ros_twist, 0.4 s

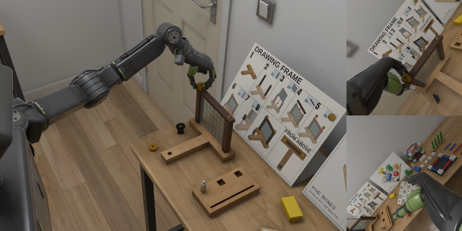R 470 -266 349, 46 81 -37, 78 -57 -27, 96, tips 15 -12 123, 21 106 124, 4 106 125, -13 107 122, -28 104 102. L 637 462 197, -1 1 -100, -98 21 1, 22, tips 15 -29 124, 24 -66 125, 6 -65 125, -10 -43 56, -22 -42 51. Base. Camera 199 -535 1052, 24 70 -68, 94 -33 -1

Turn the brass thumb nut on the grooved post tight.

right_twist: {linear: {x: 0.000, y: 0.000, z: 0.000}, angular: {x: 0.00, y: 0.00, z: 0.00}}
right_gripper: {position: 0.096}
right_thumb: {thumb_x: 0.000, thumb_y: 0.000, thumb_z: 0.000}
right_index: {index_x: 0.000, index_y: 0.000, index_z: 0.000}
right_middle: {middle_x: 0.000, middle_y: 0.000, middle_z: 0.000}
right_ring: {ring_x: 0.000, ring_y: 0.000, ring_z: 0.000}
right_little: {little_x: 0.000, little_y: 0.000, little_z: 0.000}
left_twist: {linear: {x: 0.000, y: 0.001, z: 0.005}, angular: {x: -0.03, y: -0.01, z: -0.06}}
left_gripper: {position: 0.007}
left_thumb: {thumb_x: -0.001, thumb_y: 0.022, thumb_z: 0.007}
left_index: {index_x: 0.001, index_y: -0.010, index_z: 0.003}
left_middle: {middle_x: 0.000, middle_y: -0.013, middle_z: 0.005}
left_ring: {ring_x: 0.000, ring_y: 0.000, ring_z: 0.000}
left_little: {little_x: 0.000, little_y: 0.000, little_z: 0.000}
cmd_vel: {linear: {x: 0.000, y: 0.000}, angular: {z: 0.000}}
